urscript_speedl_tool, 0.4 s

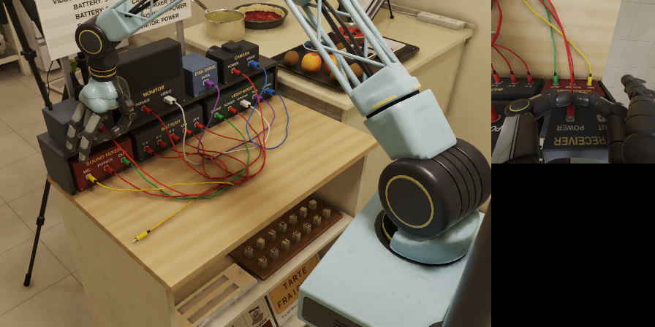R -354 675 1051, -9 100 2, -71 -5 -71, 0, tips 0 -13 158, 30 94 176, 0 7 160, -30 94 176. Camera 832, 0 59 81, 100 0 0

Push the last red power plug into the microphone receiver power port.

speedl(in_tool([-0.004, -0.001, -0.016, 0.00, -0.07, -0.04]), a=5)
rq_move(255)
set_thumb([0.000, 0.008, -0.005])
set_index([0.000, 0.000, 0.000])
set_middle([0.000, -0.011, -0.007])
set_ring([0.000, 0.000, 0.000])
